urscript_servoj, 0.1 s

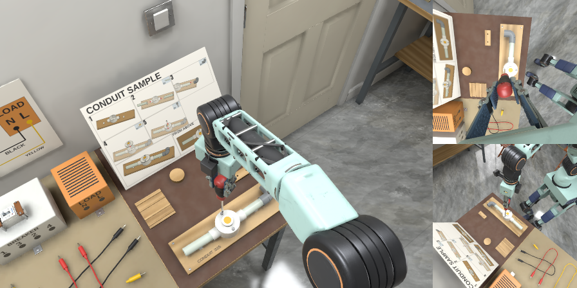R joints 15 24 30 91 -12 68 -114, 526 65 243, 0 0 -100, -76 -66 0, 31. Torso joints 332. Camera 109 147 1082, 54 -10 -84, -21 -98 -2
servoj([0.2638, 0.4211, 0.5195, 1.5942, -0.2169, 1.1847, -1.9853])
rq_move(197)
set_torso([0.332])

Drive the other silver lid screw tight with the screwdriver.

servoj([0.2989, 0.4296, 0.5697, 1.5944, -0.2411, 1.1897, -2.2274])
rq_move(205)
